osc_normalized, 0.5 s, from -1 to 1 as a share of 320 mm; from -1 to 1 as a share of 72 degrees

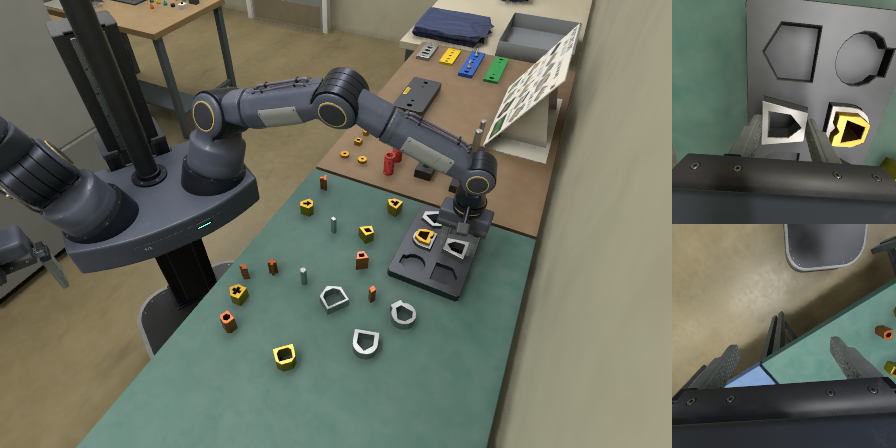R 352 -272 240, 0 0 -100, 0 100 0, 110. L 562 540 43, 0 0 -100, -87 -49 0, 51. Base. Camera 950 -57 807, -58 38 -72, 55 83 -1

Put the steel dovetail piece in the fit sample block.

[0.000, 0.000, 0.000, 0.000, 0.000, 0.000, -1.00, 0.002, 0.000, -0.018, 0.004, -0.001, 0.000, -0.21, 0.000, 0.000, 0.000]
